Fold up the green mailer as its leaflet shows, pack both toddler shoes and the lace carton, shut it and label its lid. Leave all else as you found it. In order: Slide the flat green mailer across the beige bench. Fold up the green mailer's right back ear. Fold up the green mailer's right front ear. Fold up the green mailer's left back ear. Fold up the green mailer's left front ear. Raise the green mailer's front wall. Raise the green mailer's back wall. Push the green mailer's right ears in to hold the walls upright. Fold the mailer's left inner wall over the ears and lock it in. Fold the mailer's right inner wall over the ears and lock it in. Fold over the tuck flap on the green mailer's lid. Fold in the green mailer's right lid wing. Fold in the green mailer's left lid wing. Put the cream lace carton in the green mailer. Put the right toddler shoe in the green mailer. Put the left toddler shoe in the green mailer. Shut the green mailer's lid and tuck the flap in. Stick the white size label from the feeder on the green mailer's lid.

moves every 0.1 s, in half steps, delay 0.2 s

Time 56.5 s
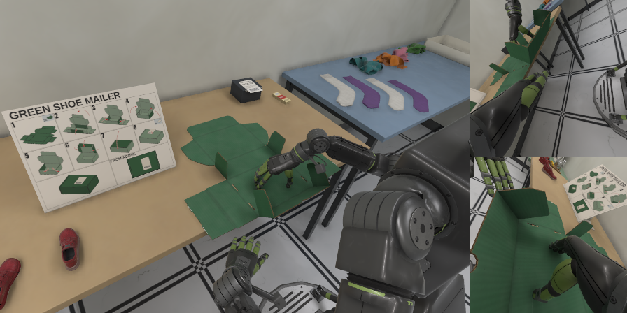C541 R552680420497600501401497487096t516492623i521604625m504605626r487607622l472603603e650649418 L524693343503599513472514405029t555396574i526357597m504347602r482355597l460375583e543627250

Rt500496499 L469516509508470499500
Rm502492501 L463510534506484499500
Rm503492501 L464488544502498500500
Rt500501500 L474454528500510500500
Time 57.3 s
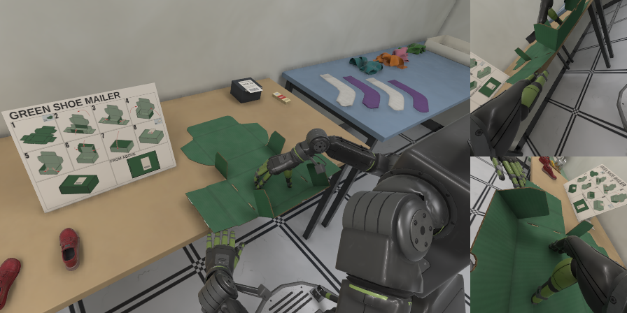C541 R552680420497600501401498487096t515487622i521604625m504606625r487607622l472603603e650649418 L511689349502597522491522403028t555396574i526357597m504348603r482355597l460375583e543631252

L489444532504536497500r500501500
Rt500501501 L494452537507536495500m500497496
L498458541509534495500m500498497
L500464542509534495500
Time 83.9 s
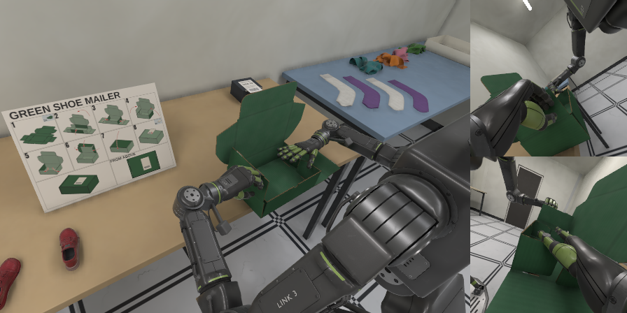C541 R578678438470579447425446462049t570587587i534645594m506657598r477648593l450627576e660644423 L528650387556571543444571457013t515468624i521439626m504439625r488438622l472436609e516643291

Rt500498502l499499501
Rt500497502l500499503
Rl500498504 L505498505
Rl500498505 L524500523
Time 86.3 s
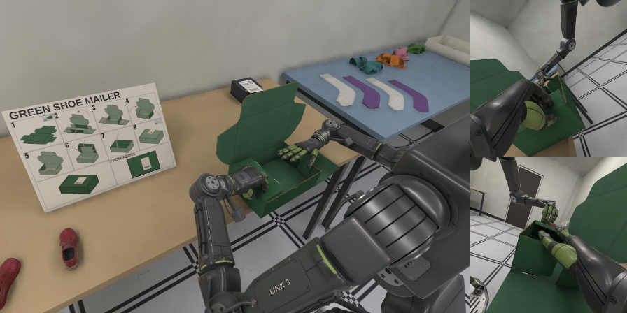C541 R578678438470579447425446462049t569588586i534645594m506657598r477648593l451623583e660644424 L534661394540587531431550448015t515469625i520440625m504438625r488438622l472436609e513642298

Rl500500498 L505512507481498523500i501500500
L503512504488500514500t499497499
Rt502496503l500499501 Lt499496499
Rl499500501
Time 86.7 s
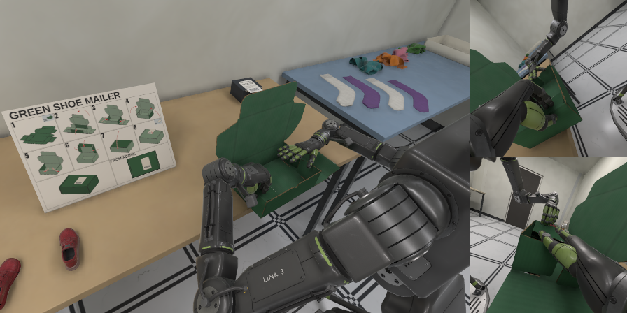C541 R578678438470579447424446462048t568588586i534645594m506657598r477648593l450625578e660644424 L534662395523596518424529442016t515471625i521440625m504438625r488438622l472436609e507638302

Rt502495503l499500502 Lt499495499i500499500m500502501
Rl500499503 L498514502t499501499i500493500m500496501r500494500l501494500
Rl500498504 L503518506493500505500t499506499i500487500m500490501r500490500l501490500
Rl500498504 L507522509490500512500t499507498i500487500m500489500
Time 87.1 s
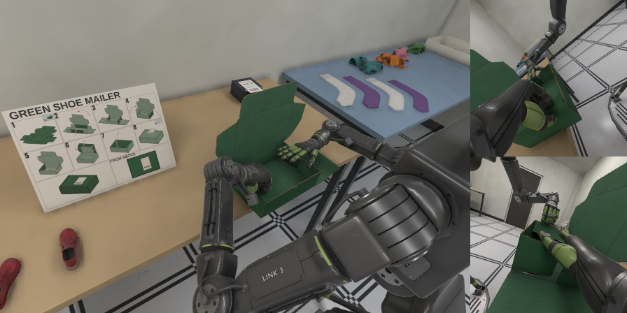C541 R578678438470579447424446462048t568588586i534645594m506657598r477648593l450626578e660644424 L534662395522596518423528442016t515470625i521439625m504438625r488438622l472436609e507638303

L510524511488500514500t500507499i500494500m501492500
Rl500498503 L507526509486500514500i499500500
L503530506486500514500i500502500
L501532504488500514500t501495500i500501500m500501499r500503500l500503500
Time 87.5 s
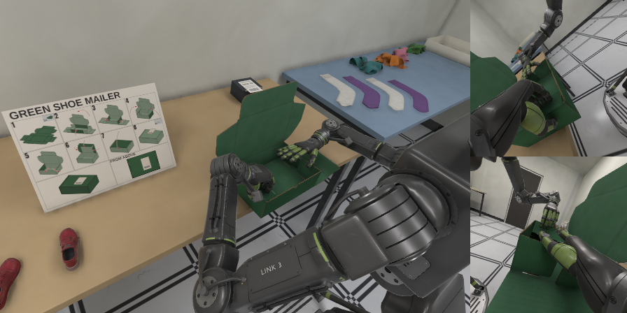C541 R578678439470579447425446462049t568587587i534645594m506657598r477648593l451625581e660644424 L535665397514598512422519441037t514478623i521427625m504425625r488428622l473426609e507638306

L498534502490500512500t501491500i500503500m500503499
L494532499493500509500
L489528494
L486522490502500498500t500493499i500505499m500502500r500502499l500501500
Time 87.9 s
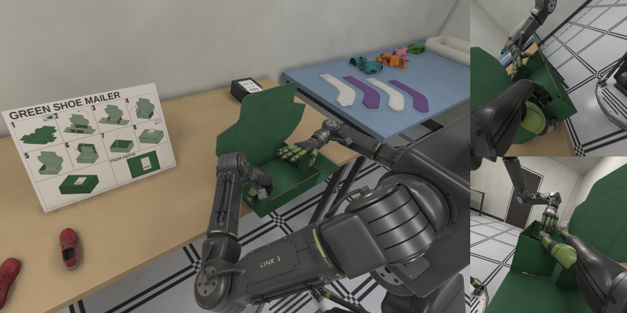C541 R578678439470579447425446462049t568587587i534645594m506657598r477648593l451624582e660644424 L535672398505600504421507440034t515476624i521427625m504426625r488430622l473429609e507638310

Rt502497503l499498501 L491512491t500494499m500503500l500502500
L495506495t500493498i500505499m500504500
Lt500509501i500500501m500501500r500498500l500496500
Rt501497502 Lt500511501
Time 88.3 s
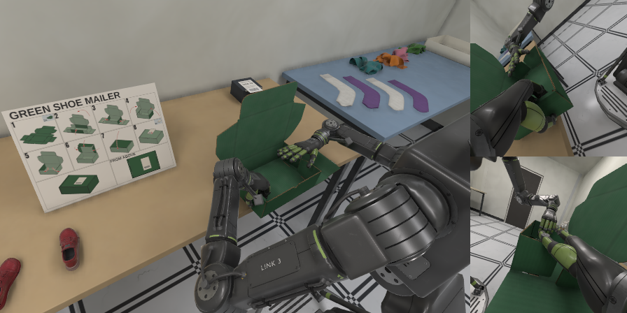C541 R578678439470579447425446462049t570587587i534645594m506657598r477648593l451623583e660644424 L533675397506600505421508440025t515469623i521429625m504428625r488430621l473430609e507639308

Rl499499502 Lt500499500i500502500m500502500r500500501l500501500
Lt502476494i499512497m500507499r500502500l500504500
Rt501497503l499499501 Lt504460484i499521493m500511496r500505499
Rt500497503l499500500 Lt505463481i499523492m500513495r500507498
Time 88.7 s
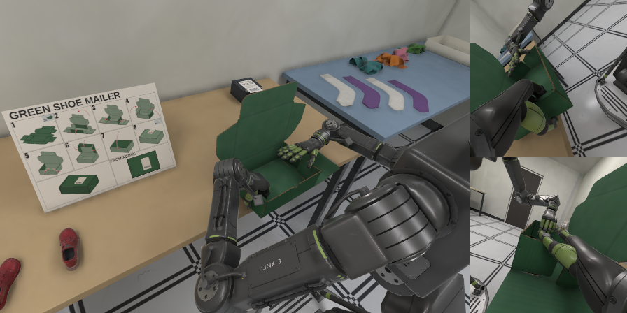C541 R578678439470579447425446462049t569588586i534645594m506657598r477648593l451623582e660644424 L533675396506600505421508440031t515474624i521428626m504428625r487428622l473428609e507639308

Lt505465482i500523493m500513496l500502500
Rt501496503
Rt501497502 Li499522493m500512497r501505499l500502500
Lt504466482i499521493m500511497r501504499l500503500
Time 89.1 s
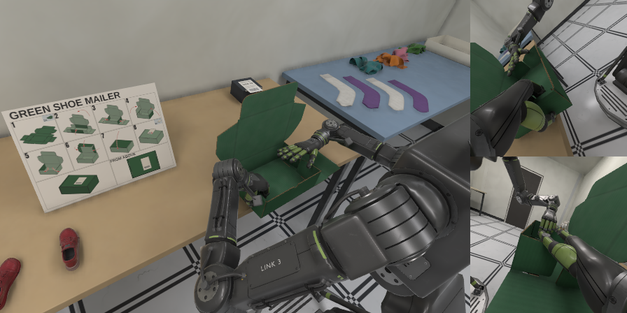C541 R578678438470579447425446462049t568588587i534645594m506657598r477648593l450624581e660644424 L532675396505600505421507440016t516464622i521433624m504432624r487432621l472432610e507639308

hold
Rl500499501 Lt505468482m501508498r500502500l500503500
Lt504470483i499517493m501508498r500502500l500503500
Rl500499501 Li498518493l500503500
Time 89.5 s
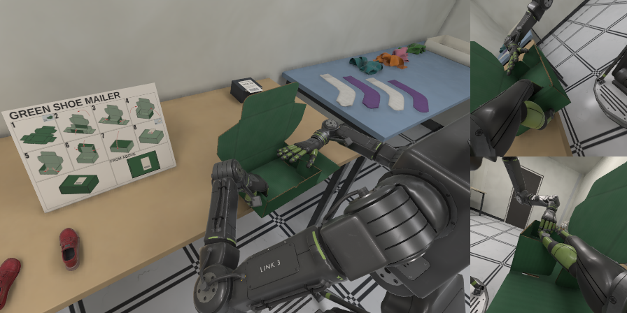C541 R578678438470579447425446462048t568588586i534645594m506657598r477648593l450624581e660644424 L532676395505600504421507439003t516457621i522439624m504439623r488437620l472435610e507639308

Rl499501499 Lm500509497r500502500
Rt502496503l499501498 Lt504469482
Rl499501497
Rl499500499 Lm500508497r500503500
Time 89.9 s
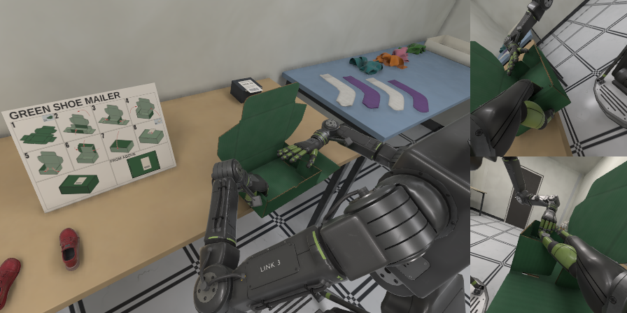C541 R578678438470579447425446462048t568588586i534645594m506657598r477648593l451623583e660644424 L532676395505600504421507439003t516458621i520440624m504439624r488438620l472438610e507638308

Rt503496503
Rl500499501
Lr500504499
R504510497498500498500t501496502 L505498505495500507500
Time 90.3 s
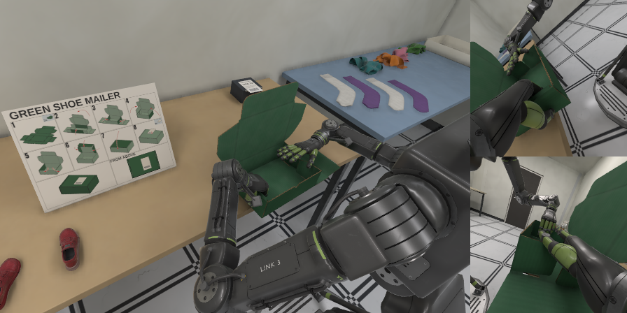C541 R578678438470579447424446462049t570587587i534645594m506657598r477648593l451624580e660644424 L532676395505600504421507440003t516458621i520440624m504439624r488439621l472438610e507638308

R504504497502500500500l499498503 L507500507490500514500
R504502499502500502500 L507502509487500518500
Rt501497502 L507502505487500518500
Rl500501500 L507504503490498512500
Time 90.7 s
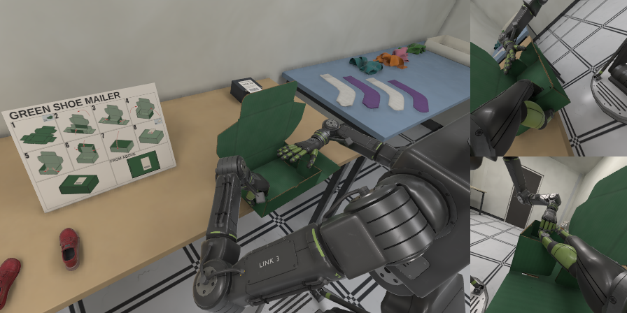C541 R578677438470580448425446461049t569587587i534645594m506657598r477648593l450623582e660644423 L532676396499600499420499440003t516458621i520440624m504439624r488439621l472438610e507638310

L504504501
Rl500501499
R501506496t501498502l500501499 L502504500500500502500i500516494m501506498r500504499
hold
